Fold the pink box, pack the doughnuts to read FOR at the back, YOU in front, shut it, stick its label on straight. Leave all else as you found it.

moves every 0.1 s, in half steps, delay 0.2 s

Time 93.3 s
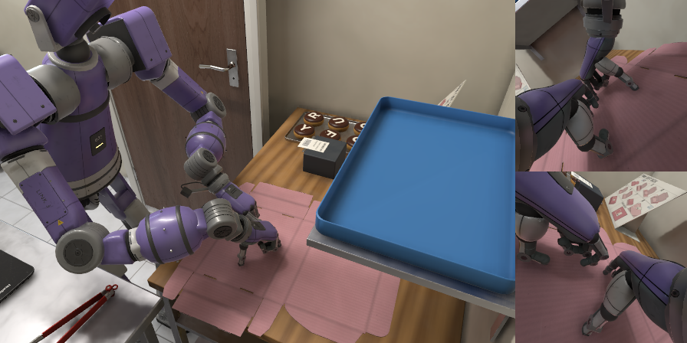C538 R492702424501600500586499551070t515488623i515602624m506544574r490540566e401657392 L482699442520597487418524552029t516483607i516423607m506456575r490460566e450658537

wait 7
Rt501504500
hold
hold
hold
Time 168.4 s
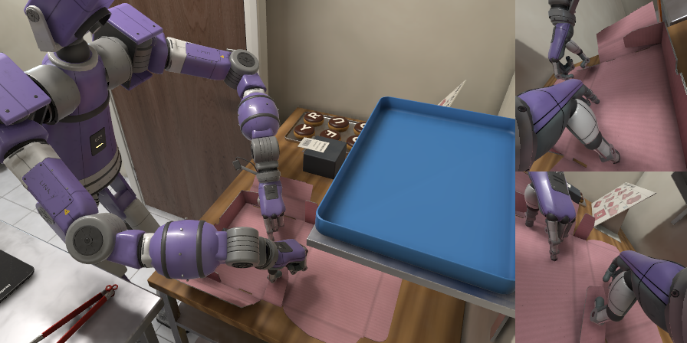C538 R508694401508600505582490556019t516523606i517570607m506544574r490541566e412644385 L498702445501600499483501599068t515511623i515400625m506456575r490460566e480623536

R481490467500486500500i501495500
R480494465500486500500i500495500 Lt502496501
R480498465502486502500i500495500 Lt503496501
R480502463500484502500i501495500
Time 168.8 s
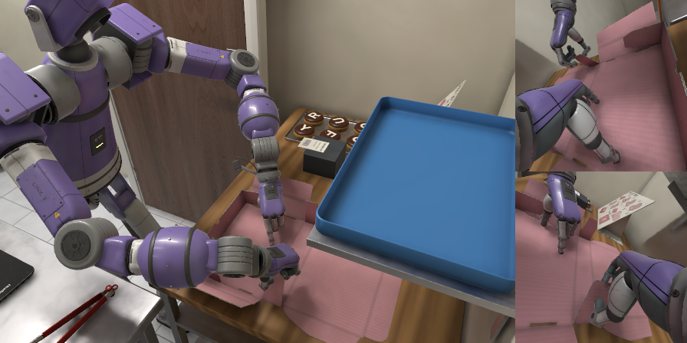C538 R503691394508599506576490564020t516519606i518564608m506544574r490541566e410642381 L498702445501600499483501599068t516511622i515399625m506456575r490460566e480623536

R482508465500486500500t500499500i501495500
R487508478500490500500t500501500i500498499
Rt500509498i501492495m500500499r500500498
Rt501518495i503484490m500500497r500500497
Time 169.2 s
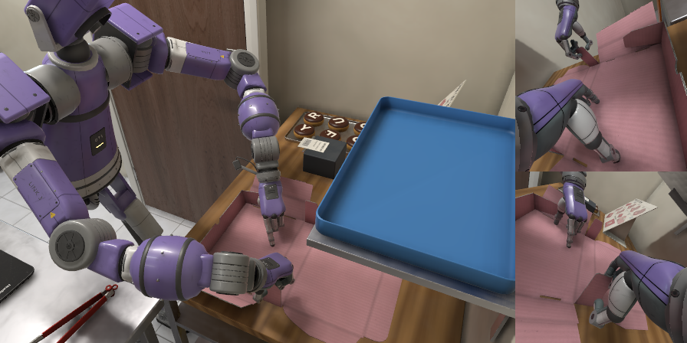C538 R500691388508599508570489571019t516519606i518561608m506543573r490541566e410640379 L498702445501600499483501599068t516511622i515399625m506456575r490460566e480623536

Rt502522493i504480487m500500497r500500497
Rt502515495i503485490m500500497r500500497
R500506500t503515495i503486494m500500497r500500497
Ri503485493r500500497
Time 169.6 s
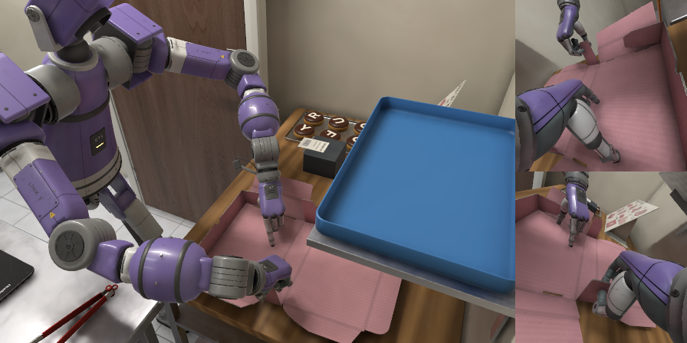C538 R499691387508599507569489572000t517534603i520551602m506543568r490541562e410640379 L498702445501600499483501599068t516511622i515399625m506456575r490460566e480623536

Rt503516493i503483491m500500497r500500497
Rt505519489i504482488m500500497r500501497
Rt505521486i504481486m500501498r500501497
Ri504480485m500501498
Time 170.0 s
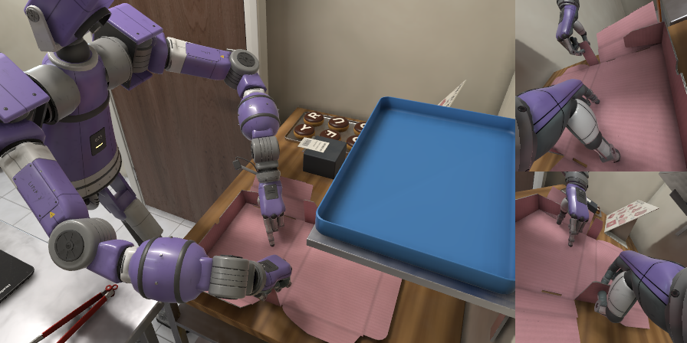C538 R499691387508599507569489572000t515535606i520549606m506544564r490541558e410639379 L498702445501600499483501599067t516510622i516400625m506456575r490460566e480623536

R490506508
R475502516i505480484m500501499r500501499
R461504521500502502500e452520478
R454506524
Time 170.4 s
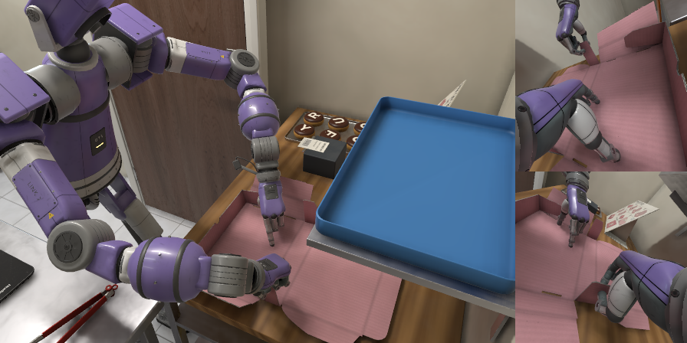C538 R496690389508599507569490572000t513536606i520548607m506545562r490542556e408641378 L498701445500600499484501599066t516510622i516401626m506456575r490460566e480623536

R450514525
R451522527t508520485i505480481
R450536525 Li498506501
R454548522
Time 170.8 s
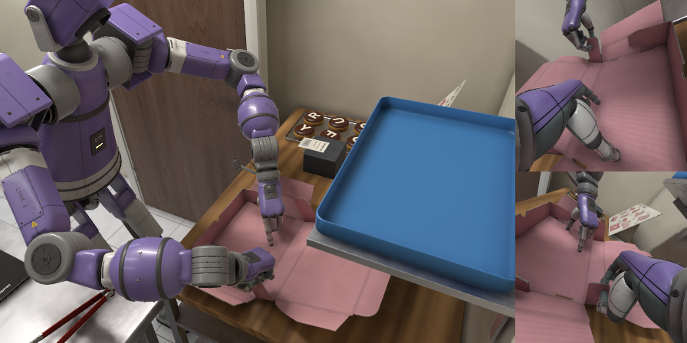C538 R488690393508599507569489571000t513536606i520549607m506545562r490543556e397645374 L497701445501600498484502599065t517509623i517402626m506456575r490460566e480623536

R466550522
R479550525
R495542526
R505534523 Li500506501
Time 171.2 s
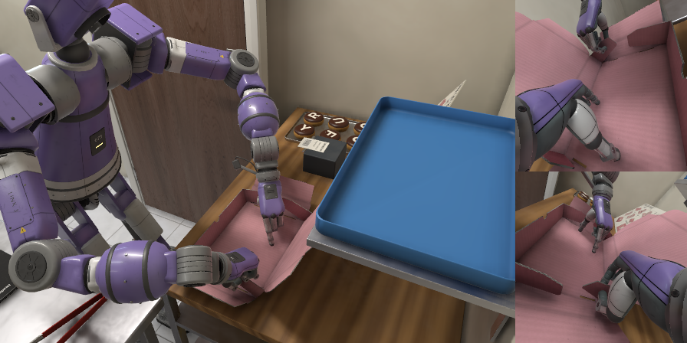C538 R481697398508599507569490572000t515536607i520549607m506546561r490543556e390649374 L497701445501600499483501599065t517509623i515402626m506456575r490460566e480623536

R508522517
hold
hold
Li501506501
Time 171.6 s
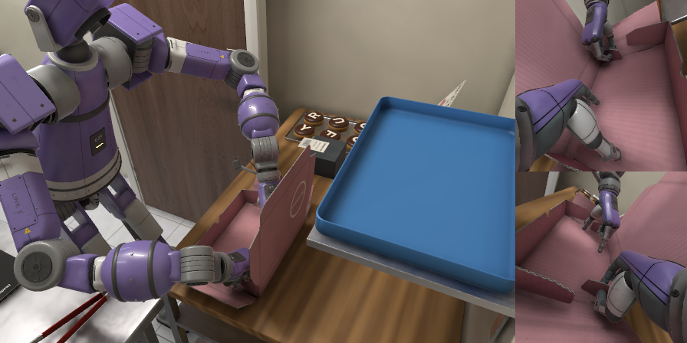C538 R482700401508599507569490571000t517536607i520548607m507546560r490543556e391651376 L498701445501600499483501599065t518509623i514402625m506456575r490460566e480623536

hold
hold
Li501506502
Li502507502
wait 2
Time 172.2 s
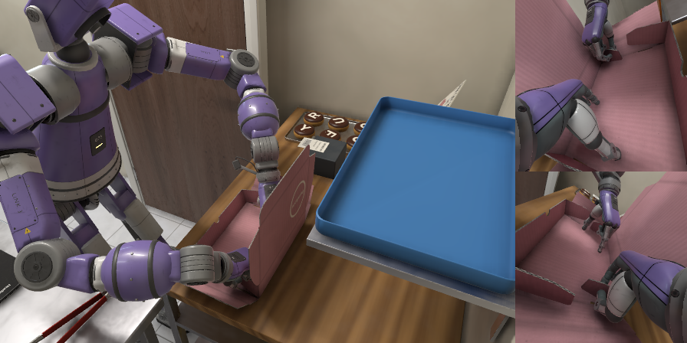C538 R482700401508599507569490571000t517536607i520548607m507546560r490543556e391651376 L498701445501600499483501599064t519509623i515402626m506456575r490460566e480623536

Li502506501
Li502505501
hold
Lt499499500
hold
hold
hold
Rt504520486i505480480
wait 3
Lt498498500
hold
Lt498498501
hold
Li502506502
Li502506501
Lt498499500
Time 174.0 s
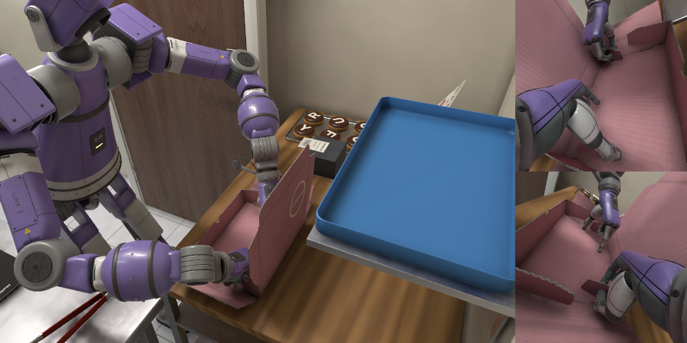C538 R482701401508599507569490571000t517536607i520548607m507546560r490543556e391651376 L498701445501600499482501598064t518508623i515402626m506456575r490460566e480623536

Li502505501
Lt497500499
Lt497499500
hold
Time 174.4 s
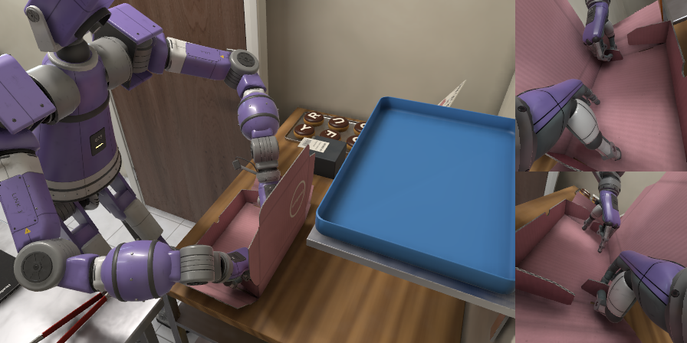C538 R482701401508599507569490571000t517536607i520548607m507546560r490543556e391651376 L498701445501600499482501598065t518509623i515402626m506456575r490460566e480623536

Ri506480479 Li502506501
Lt498499500
hold
Lt497499500
hold
Li501507502
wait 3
Li502506501
hold
Li502505501
Rt505519487i506480478 Lt497499500
hold
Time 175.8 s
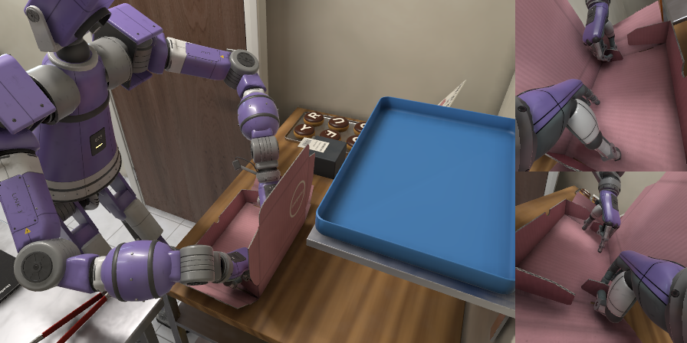C538 R482701401508599507569490571000t517536607i520548607m507546560r490543556e391651376 L498701445501600499482501598065t518509623i515402626m506456575r490460566e480623536

hold
Lt496499500
hold
Li502506502
hold
Li502506501
Li502505501
Li502504501
Li502504501
